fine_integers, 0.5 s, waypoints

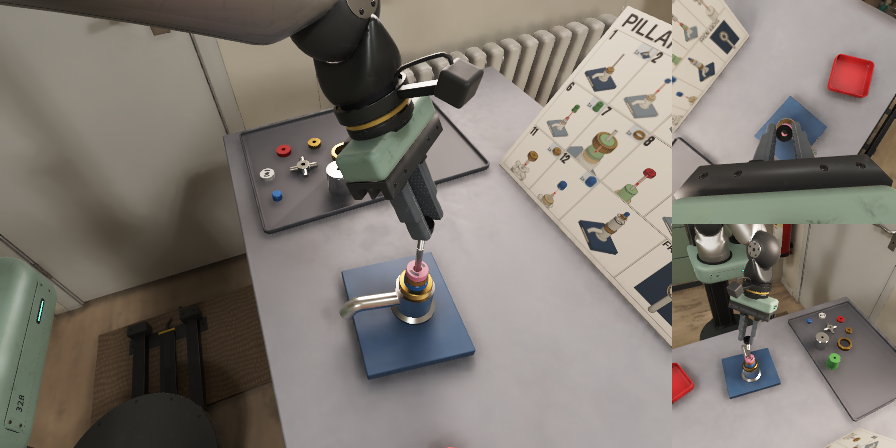R 675 -57 212, 28 -34 -90, -77 -64 0, 22. Base. Camera 527 -292 530, 13 63 -76, 95 -31 -9
67467,-5741,21175,26115,-12272,6080,2218,0,0,0

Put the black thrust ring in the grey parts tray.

64672,2101,22588,26138,-12263,6075,50,1,7,0
